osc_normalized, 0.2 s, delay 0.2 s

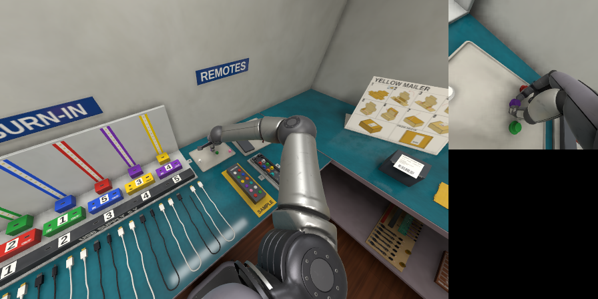R 589 -314 21, 0 0 -100, 95 -30 0, 4, tips 12 28 105, 13 52 106, 5 36 63, -8 34 55. Base. Head -36 47. Camera 115 -49 591, 55 -40 -73, -59 -81 0

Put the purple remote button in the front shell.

[-0.013, -0.008, 0.090, 0.000, 0.000, 0.000, 1.00, 0.001, 0.014, 0.000, 0.001, -0.010, 0.000, 0.000, 0.000, -0.006, 0.000, -0.001, -0.011, 0.000, 0.000, 0.000, 0.000, 0.000]
